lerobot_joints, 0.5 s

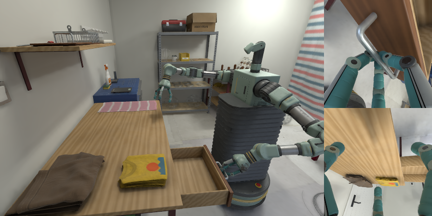R joints 93 22 -78 60 -115 91 60, 693 -92 955, 29 36 -89, -67 74 9, 125, tips 0 -71 147, 61 35 147, -61 35 147. L joints -39 65 10 118 -155 28 30, 408 440 700, 78 -14 -62, 62 0 78, 0, tips 0 9 147, 5 -1 147, -5 -1 147. Torso joints 253. Base. Camera 804 1083 1379, -9 -92 -39, -99 10 -1
{"right_j1.pos": 93.4, "right_j2.pos": 21.8, "right_j3.pos": -77.6, "right_j4.pos": 60.4, "right_j5.pos": -114.7, "right_j6.pos": 91.0, "right_j7.pos": 60.3, "right_grip.pos": 88, "right_thumb_x.pos": 0.0, "right_thumb_y.pos": -70.7, "right_thumb_z.pos": 146.6, "right_index_x.pos": 60.7, "right_index_y.pos": 35.2, "right_index_z.pos": 146.9, "right_middle_x.pos": -60.6, "right_middle_y.pos": 35.0, "right_middle_z.pos": 146.8, "left_j1.pos": -38.8, "left_j2.pos": 64.8, "left_j3.pos": 9.6, "left_j4.pos": 118.5, "left_j5.pos": -155.5, "left_j6.pos": 27.8, "left_j7.pos": 29.6, "left_grip.pos": 0, "left_thumb_x.pos": 0.0, "left_thumb_y.pos": 8.6, "left_thumb_z.pos": 146.6, "left_index_x.pos": 5.0, "left_index_y.pos": -0.7, "left_index_z.pos": 146.8, "left_middle_x.pos": -4.9, "left_middle_y.pos": -0.7, "left_middle_z.pos": 147.0, "t1.pos": 253.1, "forward.pos": 0.0, "left.pos": 0.0, "turn_left.pos": 0.0}

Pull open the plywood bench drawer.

{"right_j1.pos": 93.4, "right_j2.pos": 21.9, "right_j3.pos": -77.6, "right_j4.pos": 60.7, "right_j5.pos": -114.8, "right_j6.pos": 91.0, "right_j7.pos": 60.5, "right_grip.pos": 88, "right_thumb_x.pos": 0.0, "right_thumb_y.pos": -70.8, "right_thumb_z.pos": 146.6, "right_index_x.pos": 60.2, "right_index_y.pos": 34.9, "right_index_z.pos": 146.8, "right_middle_x.pos": -60.4, "right_middle_y.pos": 35.0, "right_middle_z.pos": 146.8, "left_j1.pos": -44.1, "left_j2.pos": 61.2, "left_j3.pos": 15.2, "left_j4.pos": 120.4, "left_j5.pos": -152.1, "left_j6.pos": 28.0, "left_j7.pos": 23.5, "left_grip.pos": 26, "left_thumb_x.pos": 0.0, "left_thumb_y.pos": -16.4, "left_thumb_z.pos": 129.8, "left_index_x.pos": -26.6, "left_index_y.pos": 15.4, "left_index_z.pos": 117.6, "left_middle_x.pos": 27.5, "left_middle_y.pos": 15.5, "left_middle_z.pos": 117.8, "t1.pos": 253.5, "forward.pos": -0.1, "left.pos": 0.0, "turn_left.pos": 0.0}
